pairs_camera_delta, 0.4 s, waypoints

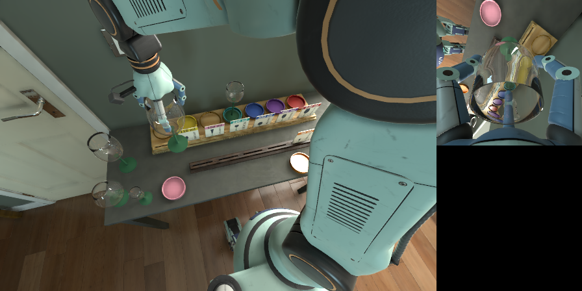R -150 -98 497, -1 47 88, -23 -86 46, 92, tips 0 -58 147, 46 25 147, -46 25 147. Base. Head -14 62. Camera 717, 0 -47 -88

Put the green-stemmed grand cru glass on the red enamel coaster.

position x=+89 y=-44 z=+13 rotation rx=+0.0 ry=+0.4 rz=-0.1 grip=-15 thumb thumb_x=+0 thumb_y=+9 thumb_z=+0 index index_x=-16 index_y=-6 index_z=-1 middle middle_x=+16 middle_y=-6 middle_z=-2 | base forward=+0 left=+0 turn_left=+0.0 | head pan=+0.1 tilt=+0.0
